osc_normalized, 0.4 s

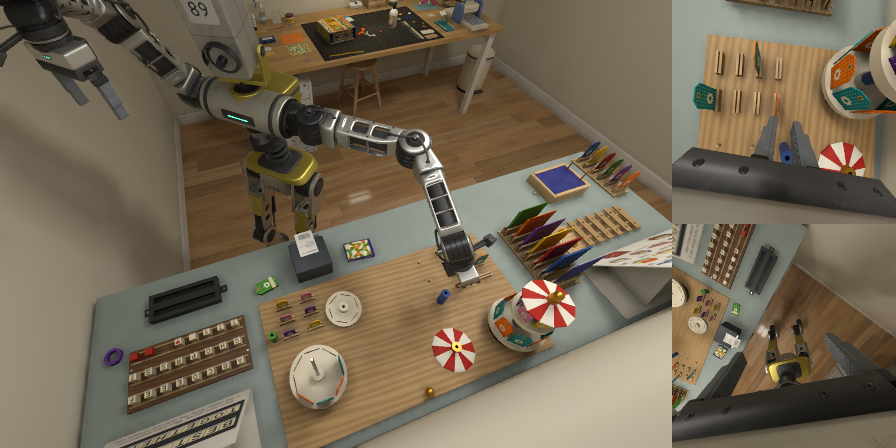R 397 -67 566, 0 0 -100, 0 -100 0, 110. L 190 772 124, -25 33 -91, 80 61 0, 20. Base. Camera 682 620 921, -51 -27 -82, -44 90 -2

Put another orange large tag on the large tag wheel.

[0.000, 0.000, 0.000, 0.000, 0.000, 0.000, -1.00, -0.184, 0.107, -0.111, 0.009, 0.004, 0.192, 0.64, 0.000, 0.000, 0.000]
